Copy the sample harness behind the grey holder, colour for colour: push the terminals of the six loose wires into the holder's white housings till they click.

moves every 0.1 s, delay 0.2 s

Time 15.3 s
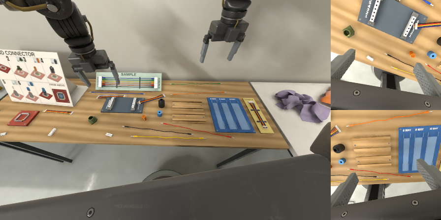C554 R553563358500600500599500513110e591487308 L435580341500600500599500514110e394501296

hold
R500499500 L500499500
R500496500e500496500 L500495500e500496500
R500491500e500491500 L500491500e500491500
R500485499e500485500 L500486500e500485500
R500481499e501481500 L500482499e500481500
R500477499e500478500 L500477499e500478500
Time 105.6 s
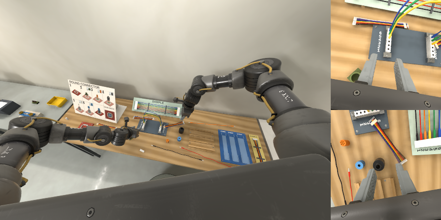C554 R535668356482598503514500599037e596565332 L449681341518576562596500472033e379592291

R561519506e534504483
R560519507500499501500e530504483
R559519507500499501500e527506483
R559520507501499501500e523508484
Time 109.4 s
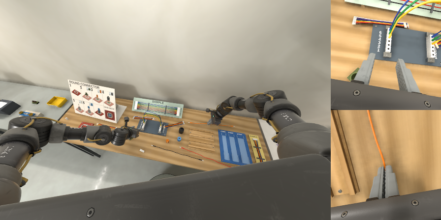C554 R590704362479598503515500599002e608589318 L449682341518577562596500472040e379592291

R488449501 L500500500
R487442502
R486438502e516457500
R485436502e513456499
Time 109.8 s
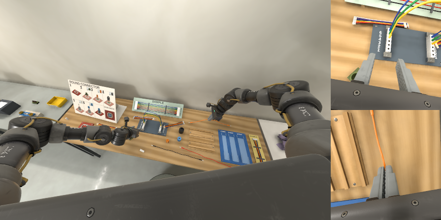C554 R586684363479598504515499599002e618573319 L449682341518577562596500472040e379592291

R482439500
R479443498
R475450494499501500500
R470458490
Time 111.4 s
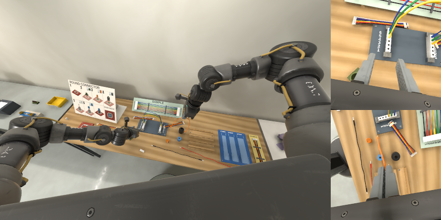C554 R522643337480598504518499598002e592550334 L449682341518577562596500472040e380593291

R441499509 L519504498
R442502515 L528506497500500499500
R442505519e442504503 L536508495e526515509
R443507520e443505499 L540510495500500499500e530517510
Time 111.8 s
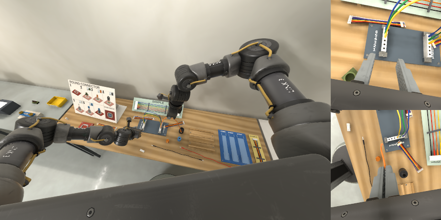C554 R499642340480598504519500598002e570551338 L456683340518577562596500472040e384596293

R447508519e447506496 L543510496500500499500e534517510
R454509516 L542511498500500498500e534518507
R463508513 L539509501e532515506
R472508509 L533509502500500499500e528514504
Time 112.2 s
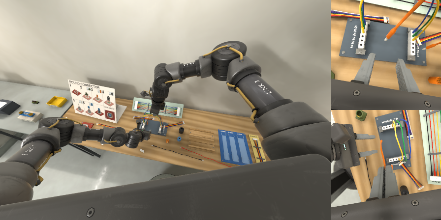C554 R479645347480598504519500598002e549553337 L472687339520576562596498472040e397602296

R481505506 L525506502e521510503
R488503504 L516504502
R495501502 L507502501
R498501500
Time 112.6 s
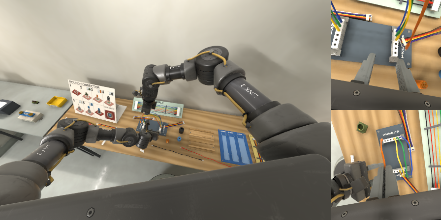C554 R470647350479598504519500598002e539555335 L482690340520576562596497472040e405606297

R500500500500501500500
hold
hold
hold
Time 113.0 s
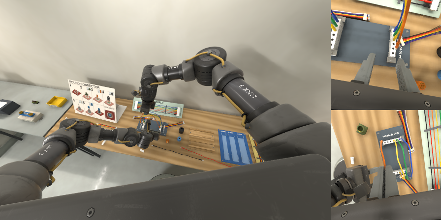C554 R469647350479598504520500598002e539556335 L482690340520576562596497472040e406607298

hold
hold
hold
hold
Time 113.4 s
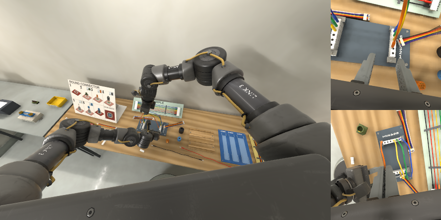C554 R469647350479598504520500598002e539556335 L482690340520576562596497472040e406607298

hold
hold
hold
hold
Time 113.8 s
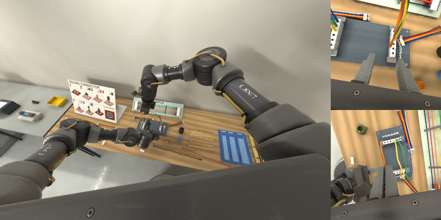C554 R469647350479598504520500598002e539556335 L482690340520576562596497472040e406607298

hold
hold
hold
L502500503499500499500
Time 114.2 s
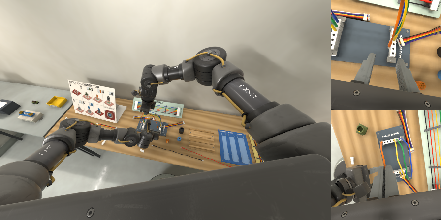C554 R469647350479598504520500598002e539556335 L482690340520576562596497472040e406607298

L503500508499500498482
L505501513499500498500
L506501516500500498500
L506501515500500498500
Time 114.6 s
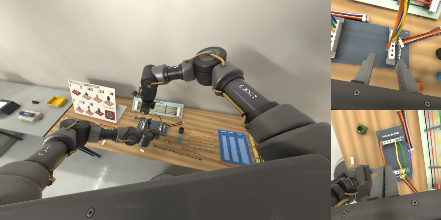C554 R469647350479598504520500598002e539556335 L483690343522576561596495472040e407607298

L505500512500500498500
L503500506
hold
hold
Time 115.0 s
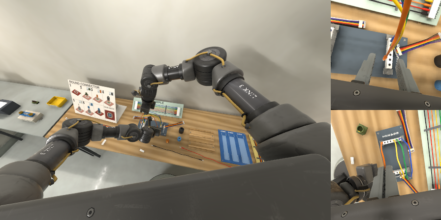C554 R469647350479598504520500598002e539556335 L485690347524576561596492472024e409607298

L500500500500500500478
hold
hold
hold
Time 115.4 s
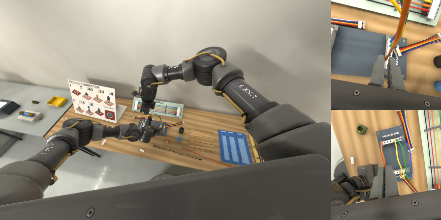C554 R469647350479598504520500598002e539556335 L485690347524576561596492472005e409607298

R501501500
R502506499 L502500501500500501500
R505513499 L505502503500500502500
R508522498 L509503505501500504500e516500505
R510527499 L511504506501500505500
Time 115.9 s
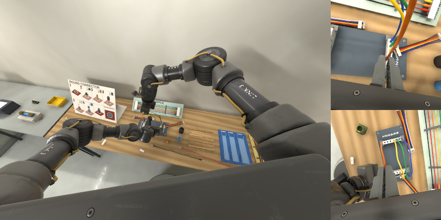C554 R469648350479598504520500598002e539556335 L486690348523576561596493472005e409607298

R509525498 L511503506501500505500
R507519499 L508503504501500504500
R504511499 L504501502
R501504499
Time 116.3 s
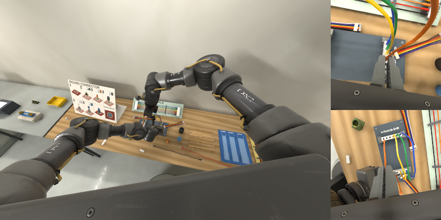C554 R473658349479598504520500598002e541564335 L489692350519577561596499472005e417608300

hold
hold
hold
hold
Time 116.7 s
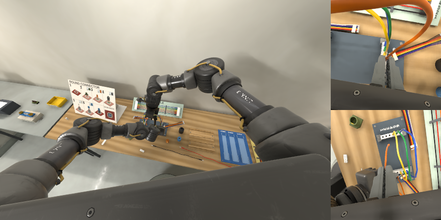C554 R474660349479598504520500598002e542565335 L490692350518576562596500472005e418608300

L500500500
L499502501
L499505502
L500506502
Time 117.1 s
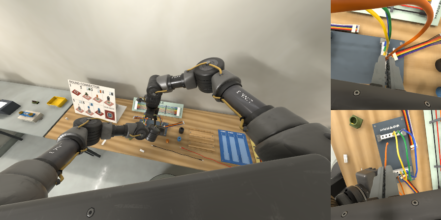C554 R474660349479598504520500598002e542565335 L490692350518576562596500472005e418608300

L501505502
L501503501
L500503500
L500502499
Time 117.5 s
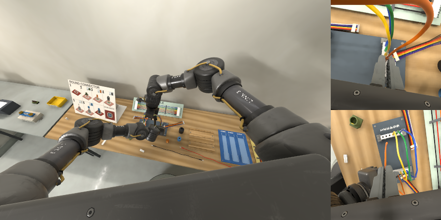C554 R474660349479598504520500598002e542565335 L490694351518576562596500472005e419609300

hold
hold
L500506499
L500510499
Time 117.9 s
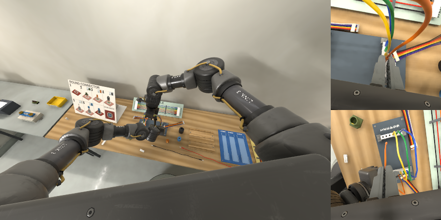C554 R474660349479598504520500598002e542565335 L490695351518576562596500472005e419609300

L500513499
L499514498
L499514498
hold
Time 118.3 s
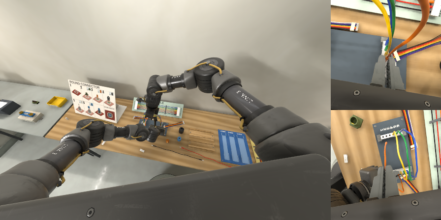C554 R474660349479598505520500598002e542565336 L490697352518575563596500472005e420610299

L499507499
L499503500e501497502
L499502500
hold
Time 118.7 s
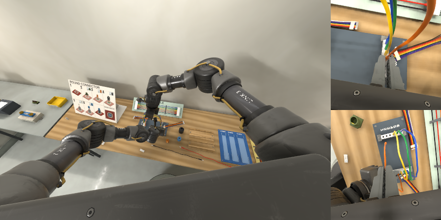C554 R474660349479598504520500598002e542565335 L490697351518575563596500472005e420610299

hold
L500500500499500501510
L500498501
L500492501
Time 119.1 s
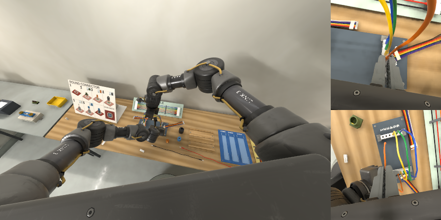C554 R474660349479598504520500598002e542565335 L490698351518576562596500472005e420610299

L500485501
L500487500
hold
hold
